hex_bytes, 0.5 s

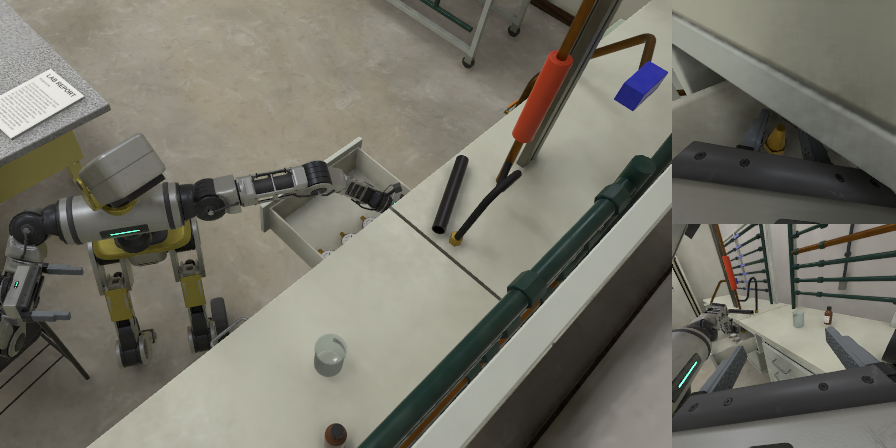R -498 1175 591, 100 7 5, 6 -14 -99, 110. L 390 1541 1077, 90 36 -26, -28 0 -96, 41. Camera 1617, 6 82 56, 100 -8 0

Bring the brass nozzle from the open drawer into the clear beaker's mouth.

8008008008008008000007037E38538B77777C6AC3
